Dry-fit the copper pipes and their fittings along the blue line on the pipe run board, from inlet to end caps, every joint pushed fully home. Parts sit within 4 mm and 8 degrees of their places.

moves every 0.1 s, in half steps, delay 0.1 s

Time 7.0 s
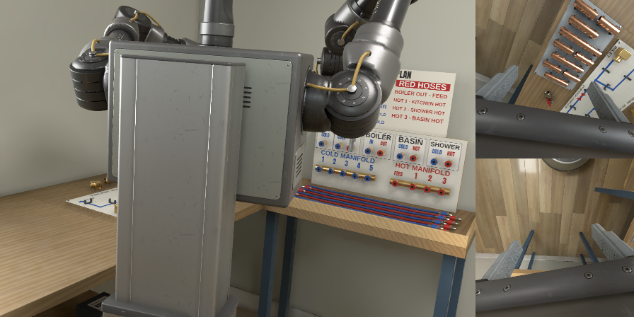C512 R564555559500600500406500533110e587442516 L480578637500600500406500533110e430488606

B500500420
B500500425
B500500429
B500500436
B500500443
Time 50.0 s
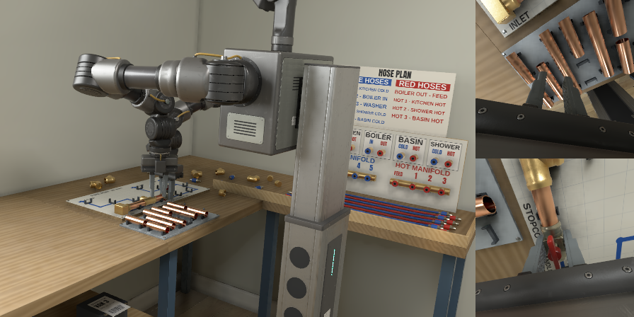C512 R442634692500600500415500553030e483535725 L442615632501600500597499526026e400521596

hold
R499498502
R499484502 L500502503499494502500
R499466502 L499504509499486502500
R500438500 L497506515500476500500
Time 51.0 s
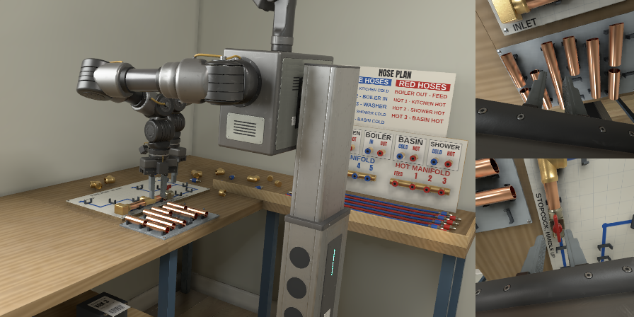C512 R446617693500600500410500544030e486524731 L440618640500600500582500557026e402524601

R595492532500458500500 L491518540500464500500
R609492534500456500500 L492516539500464500500
R606494535500458497500 L493514534500462500500
R592494530501458498500 L494512528502464501500
R564494521501466498500 L494508518500472500500
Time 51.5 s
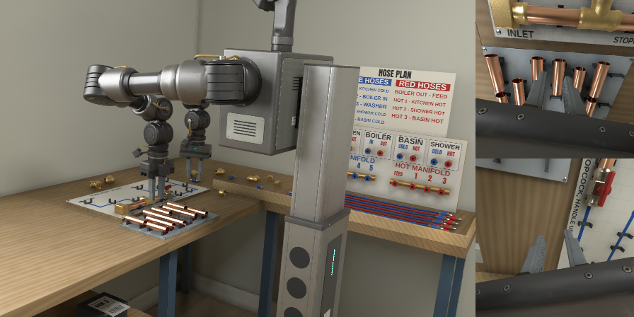C512 R470615701500600500401500510030e500521746 L439622649500600500561500579026e405528605

R541496512500474500500 L496506512500480500500
R518498506498486499500 L498502506500488500500
hold
hold
R500500500
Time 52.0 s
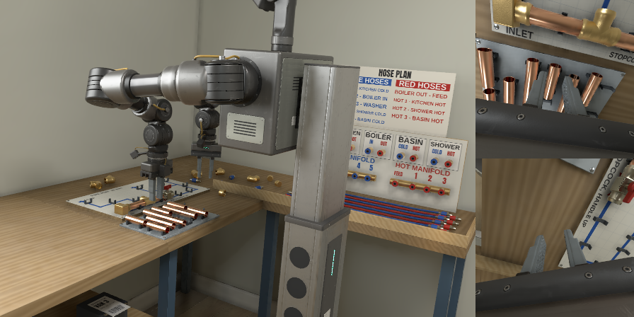C512 R475615702500600500400500498030e504520749 L438623651500600500553500585026e405530606

hold
L500508500
L500524500
L501536498
L501538498
L498532499
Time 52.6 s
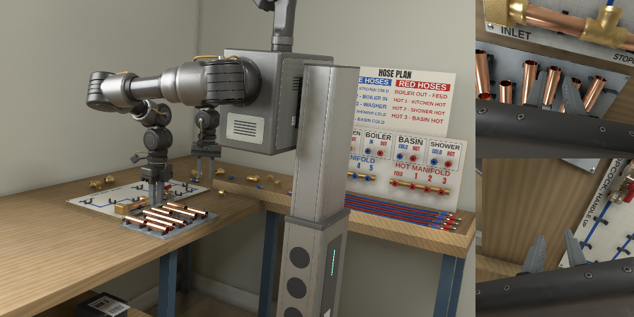C512 R475615703500600500400500498030e504520749 L438629651500600500553500585026e406534606

L500528500
L500520500
hold
L500504500e500496503
L500502500502500501474
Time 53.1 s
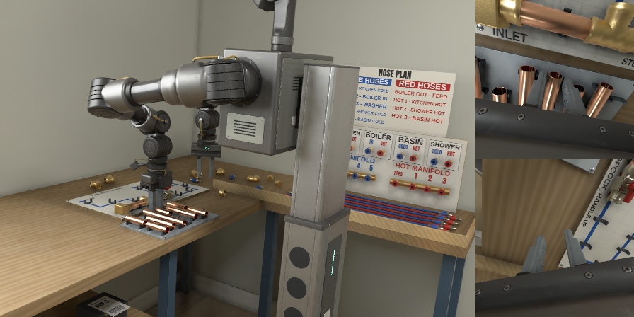C512 R475615702500600500400500498030e504520749 L438633651500600500553500585026e407536607

hold
L500502500500500500500
hold
L500500500
L499490502
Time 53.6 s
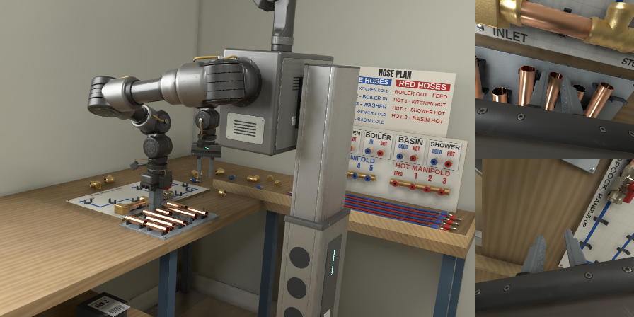C512 R475615702500600500400500498030e504520749 L438633651500600500553500585020e407536607

L496478505
L487458515
L476446527
L458454544
L444474561
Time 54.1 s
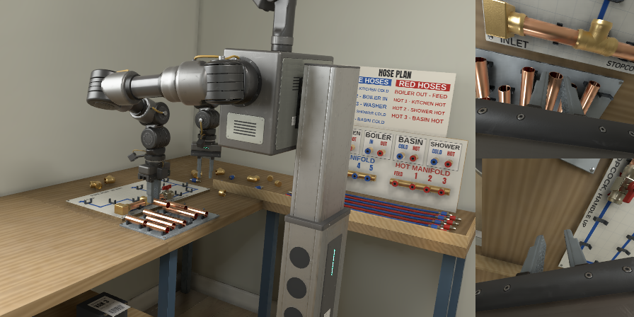C512 R475615702500600500400500498030e504520749 L434624656500600500553500585020e406529608

L433490572
L429498577
L426500578
L428500576
L436502567
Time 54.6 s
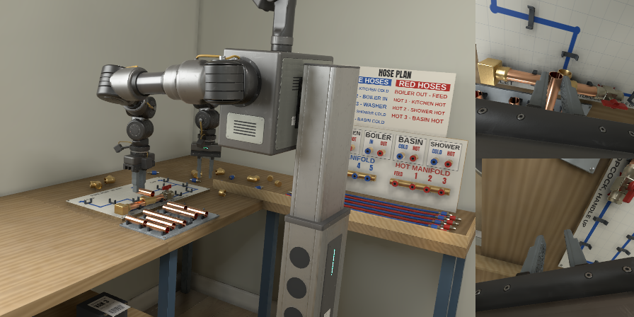C512 R475615702500600500400500498030e504520749 L416623674501600500553500585020e413527620

L448506558
L463508540
L477506525
L487502511
hold
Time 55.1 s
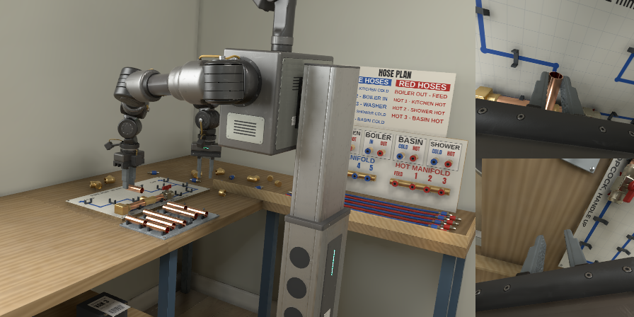C512 R475615703500600500400500498030e504520749 L408624684500600500553500585020e422529629

hold
hold
L500514500
L502528501
L502536501
L502532501
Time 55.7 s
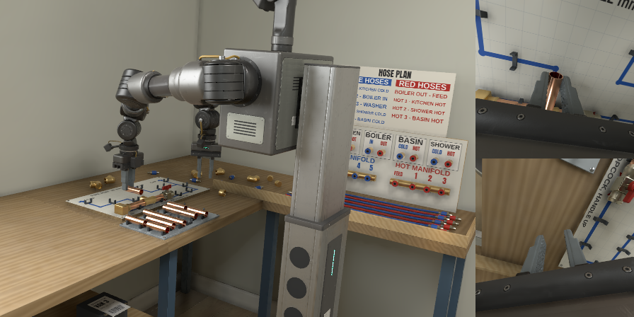C512 R475615702500600500400500498030e504520749 L408627684500600500553500585020e424533631

L501524498
L502516497
L505508496
L509502494
L512498494
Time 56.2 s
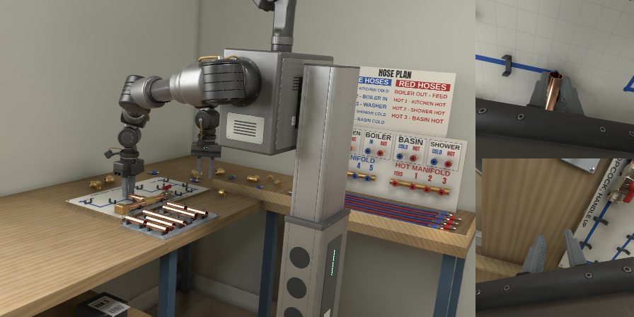C512 R475615702500600500400500498030e504520749 L409632683500600500553500585020e424535630

L513498492
L514500491
L513500492
L510500493
L506500495
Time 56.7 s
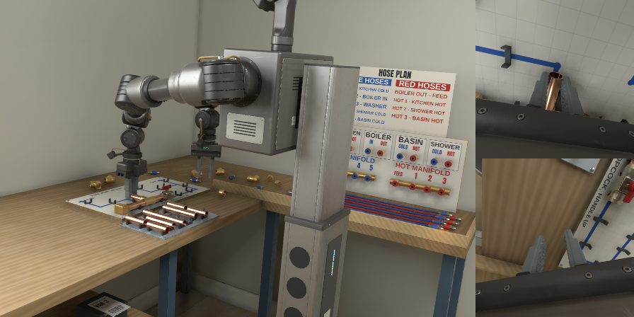C512 R475615702500600500400500498030e504520749 L412632682500600500553500585020e421535628

hold
hold
hold
L503500500500500500510
hold
hold
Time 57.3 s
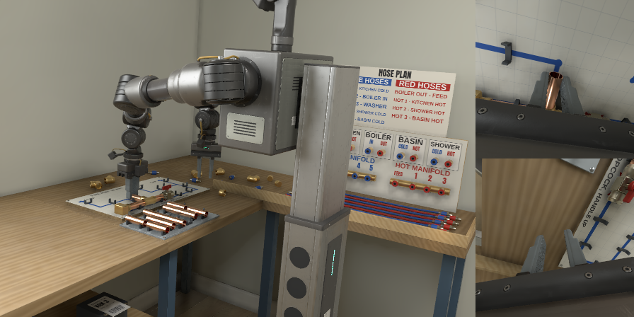C512 R475615702500600500400500498030e504520749 L413632681500600500553500585029e421535627

hold
L500488500
L500468500
L497436500
L500404500e478428489
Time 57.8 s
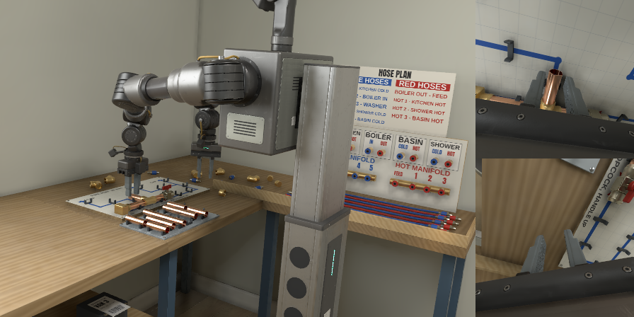C512 R475615703500600500400500498030e504520749 L413626681500600500553500585030e419531626

L498402499500500500530
L502426501
L501464498
L500486500
hold
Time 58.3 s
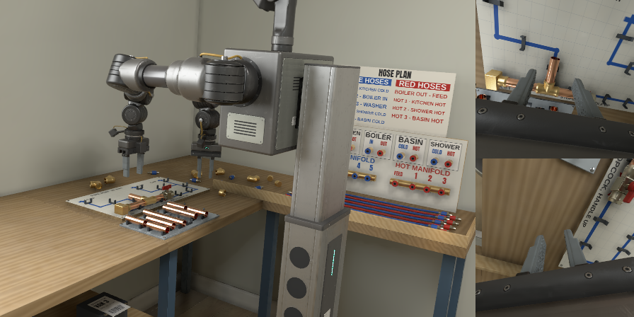C512 R475615702500600500400500498030e504520749 L412611681500600500553500585060e416519624

hold
hold
hold
hold
B500500501
B500500509
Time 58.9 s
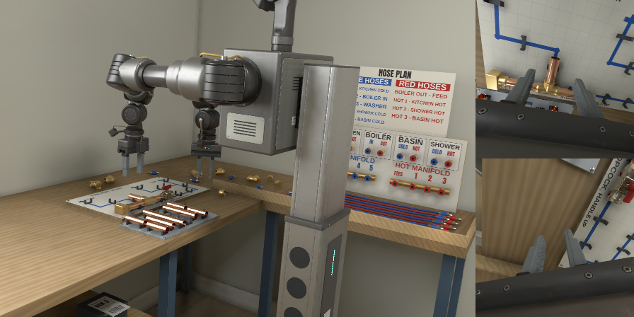C512 R475615702500600500400500498030e504520749 L412611681500600500553500585060e416519624

B500500525
R500500497 L498500496 B500500543
R496500495 B500500558
B500500568
L498498496 B500500571
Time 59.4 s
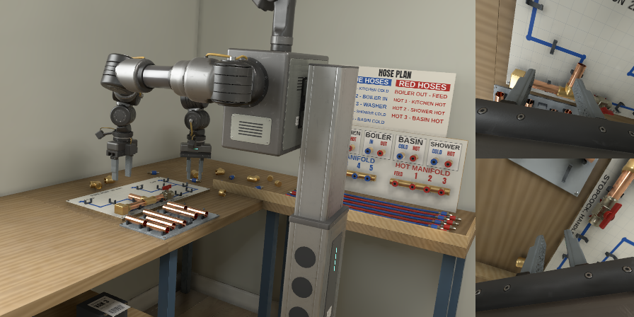C512 R461615691500600500402500482030e483520742 L402611660500600500539500592060e415519605

L501498498 B500500568
B500500560
B500500548
B500500531
L502500504 B500500515
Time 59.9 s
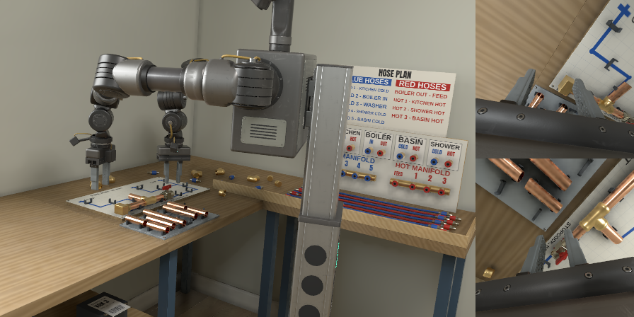C512 R447615674500600500407500463030e458520728 L395611632500600500520500598060e418519580

R502500504 L503500507
hold
hold
hold
hold
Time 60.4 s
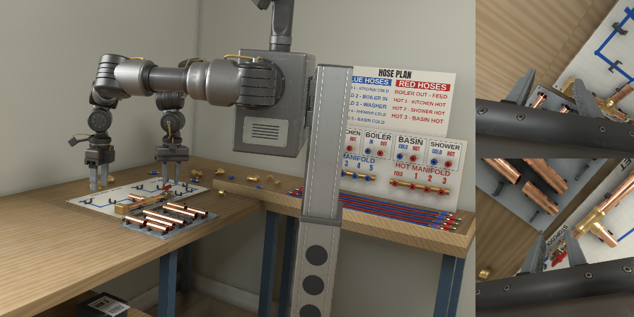C512 R447615674500600500407500463030e457520728 L395611632500600500520500598060e419520580

hold
hold
hold
R501502491500494500500 L498500489
R502504477500486500500 L496502472
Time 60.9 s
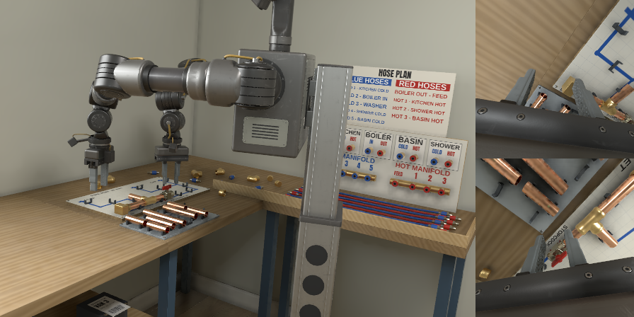C512 R447615674500600500408500462030e457520728 L395611632500600500520500598060e419520580

R501508454500476500500 L488504445
R501512434500468500500 L484504419
R503516411500464500500 L480506399
R505520398500462500500 L479506386
R507522389500462500500 L478508378
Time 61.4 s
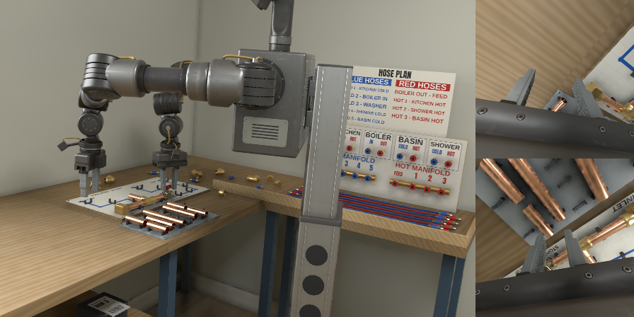C512 R447618657500600500421500439030e449524712 L391612612500600500520500598060e414519561

R504520392500462500500 L478506378
R504518402500462500500 L478506378
R504516419500464500500 L477506382
R504510444499470502500 L480506392
R503506465499478502500 L482506405e508492431
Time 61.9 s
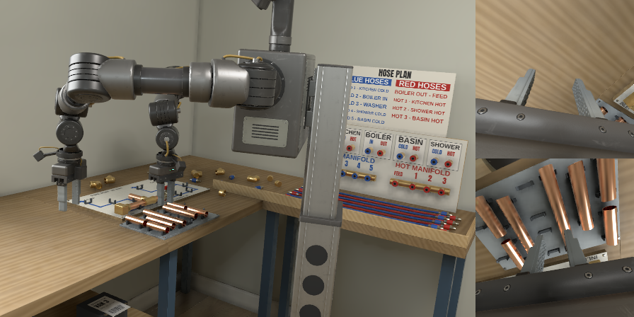C512 R448623635500600500443500418030e444529689 L385614583500600500520500598060e414519536

R501502486 L487504433
R501502496500496500500 L492502457
L497500483
hold
hold
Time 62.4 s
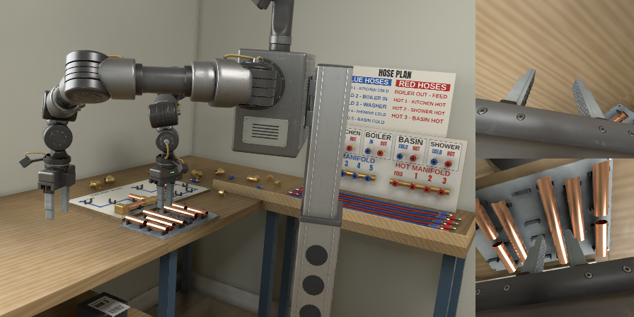C512 R448623633500600500447500415030e443529687 L383615573500600500520500598060e416518529

R500516500
R501530498
R501542498 L500500500
R498540499
R500534500
R500524500
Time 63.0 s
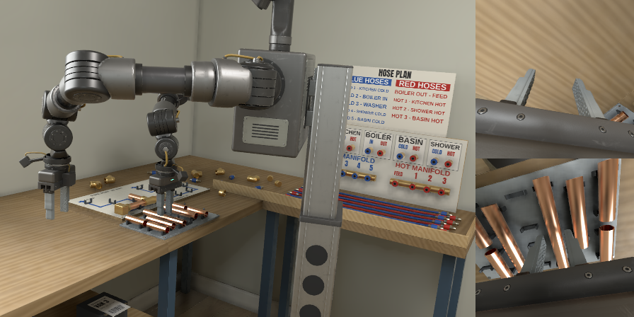C512 R448631632500600500447500415030e444535686 L383615573500600500520500598060e416518529

R500514500
R500508500
hold
hold
R500500500500500500470
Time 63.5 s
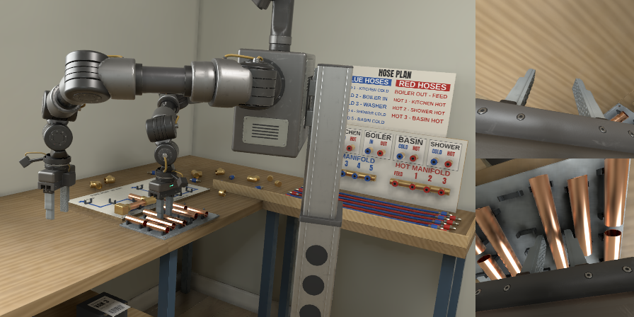C512 R448634632500600500447500415030e445537686 L383615573500600500520500598060e416518529

hold
hold
hold
R502496501
R500484503500502500500
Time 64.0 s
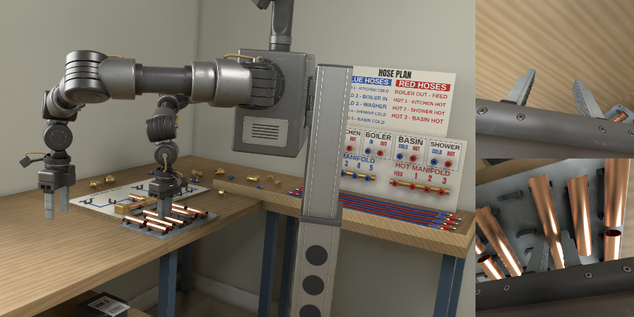C512 R448634632500600500447500415021e445537686 L383615573500600500520500598060e416518529

R500466507500506500500
R501440518500516500500
R504420535500528500500e494426535
R505426558500538500500e498414553
R508444575500542500500e507432572
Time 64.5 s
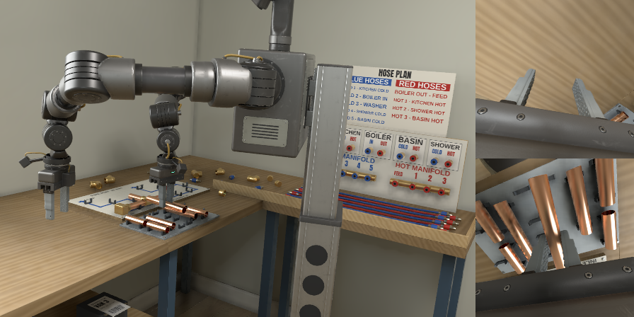C512 R448620639499600500433500425021e444524693 L383615573500600500520500598060e416518529

R509470586501544498500e517466586
R510488589500542500500e524492586
R508498587500542500500e528496584
R510502589500542500500
R508500587501544498500
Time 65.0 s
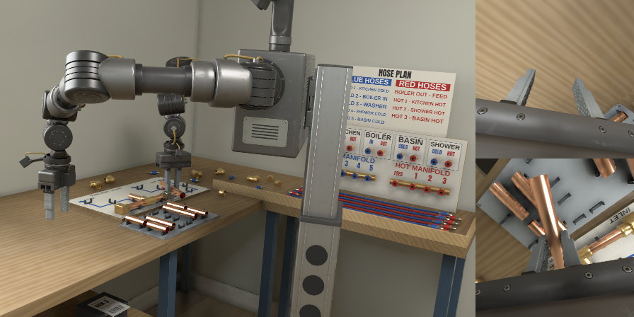C512 R451616660500600500411500454021e450520714 L383615573500600500520500598060e416518529

R510500589500544500500
R508500587500542500500
R509500590500542500500
R510500589501542498500
R510498589500542500500
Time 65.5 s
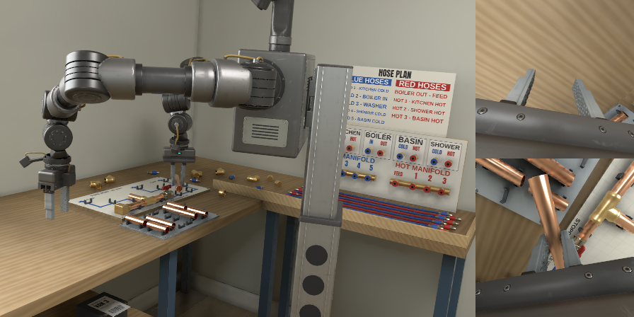C512 R453616682500600500401500489021e462519735 L383615573500600500520500598060e416518529

R508498587500542500500e563490573
R508498587502542501500
R508500587502542501500
R509500586500542500500
R507502582500544500500
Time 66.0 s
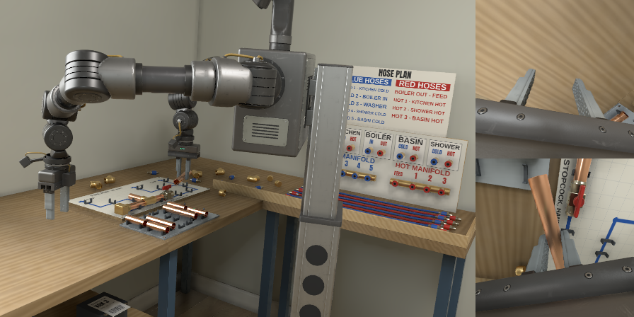C512 R456616703500600500403500525021e479518751 L383615573500600500520500598060e416518529

R506506576500542500500
R507522559501538498500
R504538542501532498500
R502542521502520501500
R501534508
